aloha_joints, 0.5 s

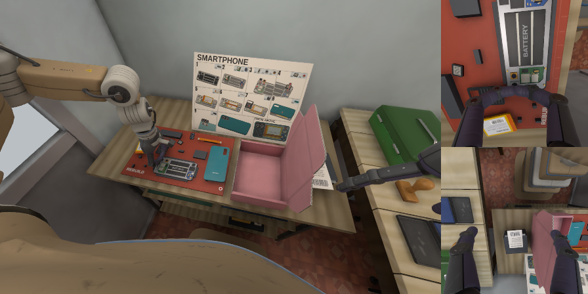R joints 148 39 -107 137 -70 43 99, 254 -239 277, 0 0 -100, 0 100 0, 126, tips 0 -74 146, 0 74 147. L joints 95 47 -111 110 -72 -5 152, 354 318 26, 1 0 -100, -100 0 -1, 0, tips 0 7 129, 0 -4 130. Torso joints 482. Base. Camera 94 19 542, 57 15 -80, 25 -97 0
[1.649, 0.819, -1.931, 1.919, -1.254, -0.083, 2.652, 0.00, 0.000, 0.007, 0.129, 0.000, -0.004, 0.130, 2.576, 0.679, -1.862, 2.394, -1.230, 0.759, 1.736, 1.00, 0.000, -0.074, 0.146, 0.000, 0.074, 0.147, 0.482, 0.000, 0.000, 0.000]

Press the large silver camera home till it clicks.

[1.685, 0.780, -1.964, 1.952, -1.237, -0.070, 2.556, 0.00, 0.000, 0.002, 0.126, 0.000, 0.003, 0.126, 2.576, 0.680, -1.862, 2.396, -1.230, 0.758, 1.737, 1.00, 0.000, -0.074, 0.146, 0.000, 0.074, 0.147, 0.482, 0.000, 0.000, 0.000]
